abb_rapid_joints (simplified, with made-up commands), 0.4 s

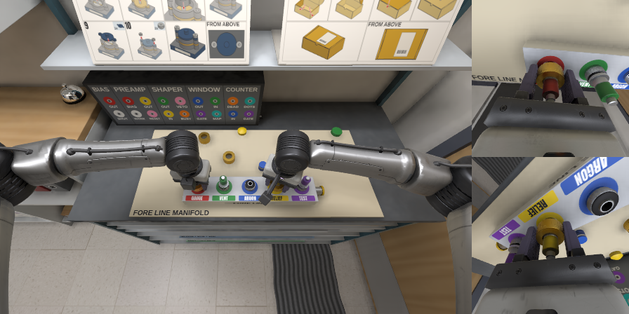R joints 82 37 -92 114 81 -86 -79, 457 -127 78, 0 0 -100, 40 92 0, 42. L joints 89 35 -102 113 85 -79 73, 456 120 79, 0 0 -100, -10 -100 0, 44. Torso joints 289. Base. Head 0 59. Camera 228 0 603, 52 0 -85, 0 -100 0
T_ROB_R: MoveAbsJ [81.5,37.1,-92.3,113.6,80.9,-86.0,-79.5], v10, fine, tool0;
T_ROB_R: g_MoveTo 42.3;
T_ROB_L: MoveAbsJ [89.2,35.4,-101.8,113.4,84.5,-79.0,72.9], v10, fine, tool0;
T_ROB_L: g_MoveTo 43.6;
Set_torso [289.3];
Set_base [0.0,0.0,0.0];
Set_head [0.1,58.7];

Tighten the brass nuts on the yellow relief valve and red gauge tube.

T_ROB_R: MoveAbsJ [78.8,37.0,-89.3,113.5,79.4,-88.0,-28.8], v30, fine, tool0;
T_ROB_R: g_MoveTo 32.4;
T_ROB_L: MoveAbsJ [89.5,35.2,-102.9,113.2,84.4,-78.1,22.7], v20, fine, tool0;
T_ROB_L: g_MoveTo 33.6;
Set_torso [292.3];
Set_base [0.0,0.2,0.0];
Set_head [0.0,58.7];
